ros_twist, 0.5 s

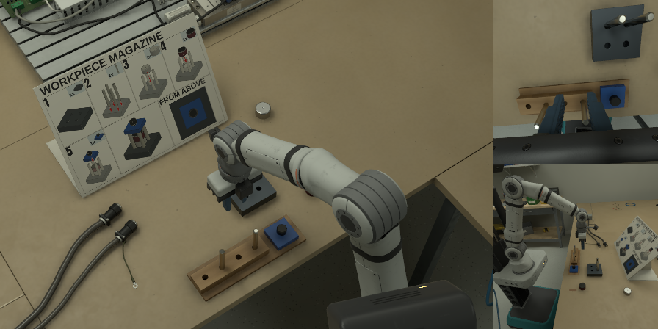R 505 122 154, 0 0 -100, 14 -99 0, 30. Camera -321 535 1702, 49 -26 -84, -44 -90 2

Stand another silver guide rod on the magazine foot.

twist: {linear: {x: -0.134, y: 0.116, z: -0.035}, angular: {x: 0.00, y: 0.00, z: 0.00}}
gripper: {position: 0.030}
